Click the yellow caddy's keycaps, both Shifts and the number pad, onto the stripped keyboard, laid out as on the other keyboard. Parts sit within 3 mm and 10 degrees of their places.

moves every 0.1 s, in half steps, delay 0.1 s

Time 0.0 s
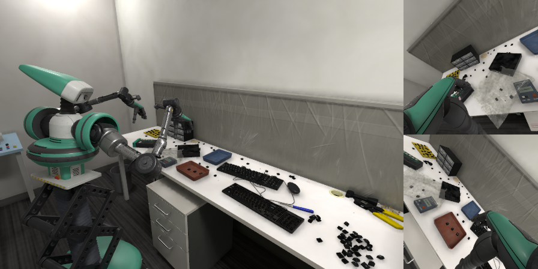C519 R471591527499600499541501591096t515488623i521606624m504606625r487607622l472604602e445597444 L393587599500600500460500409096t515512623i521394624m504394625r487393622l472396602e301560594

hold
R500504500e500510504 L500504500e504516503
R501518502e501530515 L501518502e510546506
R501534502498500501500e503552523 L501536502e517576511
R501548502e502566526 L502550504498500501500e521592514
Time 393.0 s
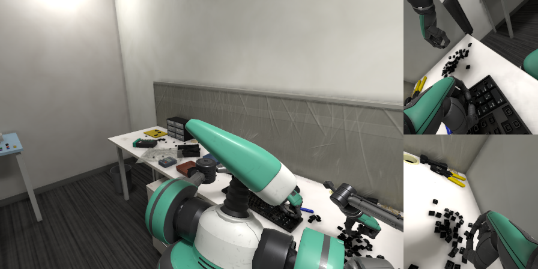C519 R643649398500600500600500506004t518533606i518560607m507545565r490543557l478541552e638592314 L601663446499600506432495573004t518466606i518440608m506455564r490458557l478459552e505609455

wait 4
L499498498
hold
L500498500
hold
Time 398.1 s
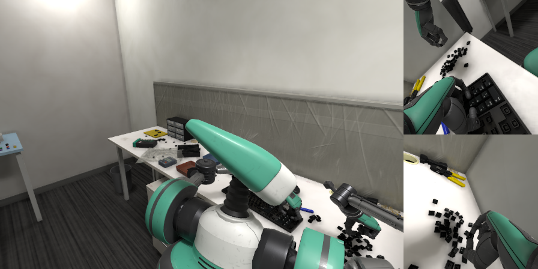C519 R643649398500600500600500506003t518534606i518560608m507545565r490543557l478541552e638592313 L601666446500600506432495573012t518473607i519437608m506455564r490458557l478459552e505610456

L501486497t499509502i499492500m500501505r500500503l500500502
L506486490495500498500t498514501i498488500m500501507r500500504l500500503
L513490482488500495500t498509500m500501507r500501503l500501504
L516496478486500494500t499502498m500500505r500500502l500500503
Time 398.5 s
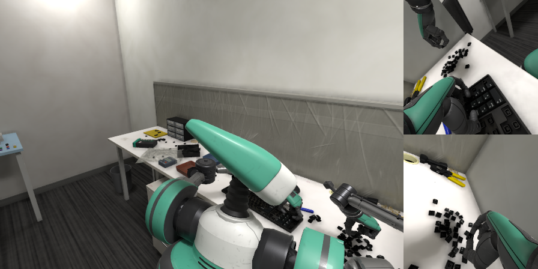C519 R643649398500600500600500506003t518534606i518559608m507545565r490543557l478541552e638592314 L601665446500600506432495573019t518478608i518432608m506456567r490458559l478459553e505610455

L515498481487500493500r500500502l500500502
L511504486491500496500m500500502r500500502l500500502
L506510490m500500501r500500502
L502518495r500500502
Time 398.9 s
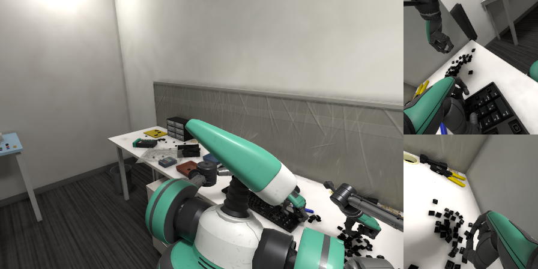C519 R643649398500600500600500506003t518534606i518559608m507545565r490543557l478541552e638592313 L605664441504600496432505573027t516483607i517425608m506457573r490458563l478459557e506613455

L499524498e501506497
L500532500r500501501l501501501e503510496
L500544500r500501501e503518496
L500546500
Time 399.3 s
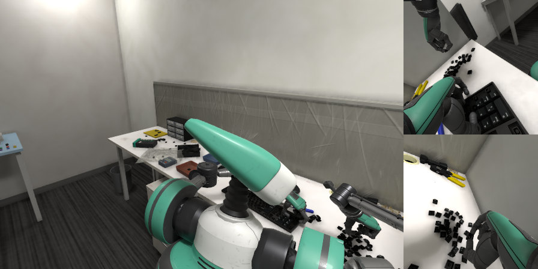C519 R643648398500600500600500506003t518534606i518559608m507545565r490543557l478541552e638592314 L605666441505600497432506573026t516482606i517425608m506457574r490458564l478460558e507614454

Lr500501501
L500544500
hold
L499540498493502499500
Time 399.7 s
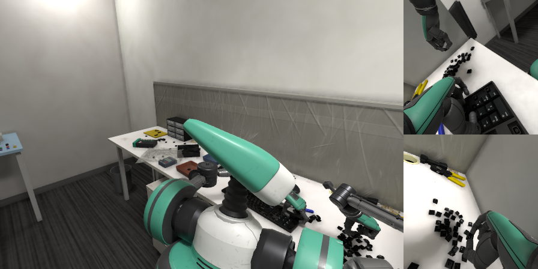C519 R642649398500600500600500506003t518534606i518559608m507545565r490543557l478541552e638592314 L605667441504600499432504573025t516481606i517425608m506457574r490460566l479461559e507613454

L499528498t500503502
L500508500
L493478504495498498500t501503502
L479448511495492498500e468474516
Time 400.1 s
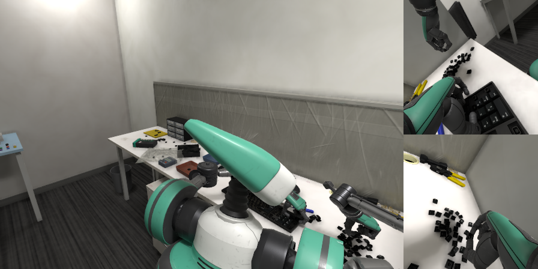C519 R643649398500600500600500506003t518534606i518559608m507545565r490543557l478541552e638592313 L605666441503600498432504573026t516482606i517425608m506457574r490460566l479461559e507613454

L444440531498476501500e425462529
L411454550502460504500t500499499e388460535
L391468563502450504500e367464530
L388472566501448506500e361466515
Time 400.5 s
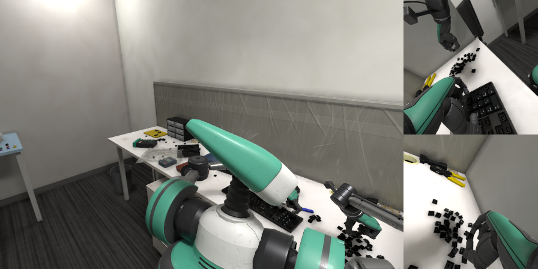C519 R643649398500600500600500506003t518534606i518559608m507545565r490543557l479541552e638592313 L595656447503600498421503561028t517484608i517425608m506457574r490460566l479461559e493607460

L386476567501448506500e370470501
L386478567500448504500e373476489
L384482568501446502500e376486478
L384486568501448502500e385494469
